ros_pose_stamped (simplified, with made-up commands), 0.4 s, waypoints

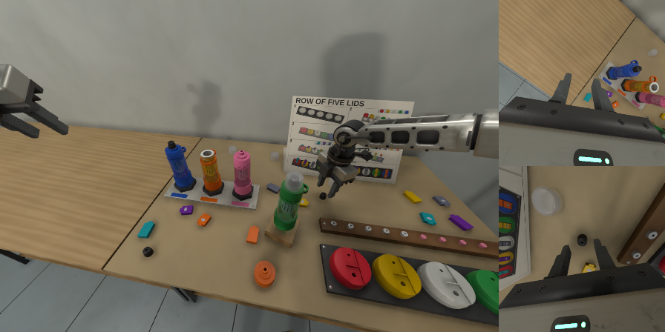R 481 -302 846, 0 0 -100, -97 -26 0, 44. L 459 365 1112, 49 9 -87, 18 -98 0, 39. Base. Head -5 40. Camera 125 -8 1268, 76 -7 -64, -9 -100 0
right_pose: {position: {x: 0.4810, y: -0.3024, z: 0.8464}, orientation: {x: 0.793, y: -0.609, z: 0.000, w: 0.001}}
right_gripper: {position: 0.0436}
left_pose: {position: {x: 0.4593, y: 0.3646, z: 1.1122}, orientation: {x: -0.962, y: -0.087, z: -0.259, w: 0.022}}
left_gripper: {position: 0.0387}
base: {forward: 0.0000, left: 0.0000, turn_left: 0.000}
head: {pan: -0.094, tilt: 0.698}

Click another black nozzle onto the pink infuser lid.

right_pose: {position: {x: 0.4804, y: -0.3033, z: 0.8145}, orientation: {x: 0.793, y: -0.609, z: 0.000, w: 0.001}}
left_pose: {position: {x: 0.4591, y: 0.3649, z: 1.1121}, orientation: {x: -0.962, y: -0.087, z: -0.259, w: 0.022}}
